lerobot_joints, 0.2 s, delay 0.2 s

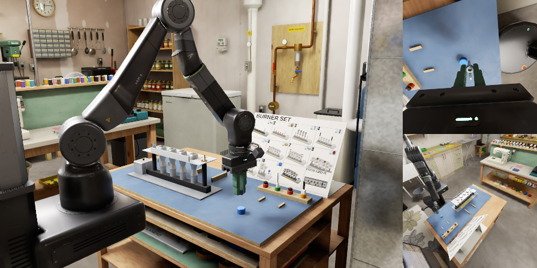R joints 24 46 96 0 37 75, 452 -243 104, 0 0 -100, -99 15 0, 15. Torso joints 479. Base. Camera -365 -853 524, 71 67 -22, 68 -73 -2
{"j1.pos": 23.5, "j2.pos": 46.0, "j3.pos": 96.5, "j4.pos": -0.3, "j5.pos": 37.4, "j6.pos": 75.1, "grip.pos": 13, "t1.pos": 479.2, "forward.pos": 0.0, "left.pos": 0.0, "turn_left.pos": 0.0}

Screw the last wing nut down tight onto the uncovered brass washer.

{"j1.pos": 12.8, "j2.pos": 39.6, "j3.pos": 97.8, "j4.pos": -0.1, "j5.pos": 42.4, "j6.pos": 59.8, "grip.pos": 9, "t1.pos": 479.2, "forward.pos": 0.0, "left.pos": 0.0, "turn_left.pos": 0.0}
